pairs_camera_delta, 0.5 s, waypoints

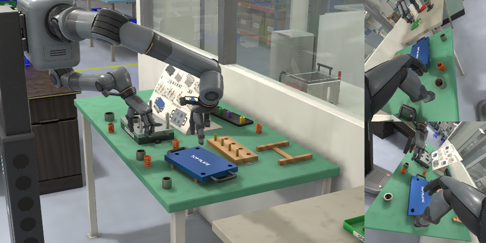R 54 46 1789, 0 94 33, -17 -33 93, 75, tips 17 1 124, 28 92 125, 6 92 124, -13 40 66. L -164 35 2071, 1 94 34, -84 -18 51, 59, tips 16 -9 124, 27 -84 125, 6 -85 125, -13 -40 67. Base. Camera 828, -1 -94 -33

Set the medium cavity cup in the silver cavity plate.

R: position x=-1 y=-1 z=+0 rotation rx=+0.1 ry=+0.0 rz=+0.0 grip=+1 thumb thumb_x=-1 thumb_y=+0 thumb_z=+0 index index_x=+0 index_y=+1 index_z=+0 middle middle_x=+0 middle_y=+0 middle_z=+0 ring ring_x=+0 ring_y=+0 ring_z=-1 | L: position x=+2 y=+46 z=-3 rotation rx=-0.9 ry=-0.4 rz=+0.0 grip=+1 thumb thumb_x=+0 thumb_y=+0 thumb_z=+0 index index_x=+0 index_y=+0 index_z=+0 middle middle_x=+0 middle_y=+0 middle_z=+0 ring ring_x=+0 ring_y=+0 ring_z=-1 | base forward=+0 left=+0 turn_left=+0.0
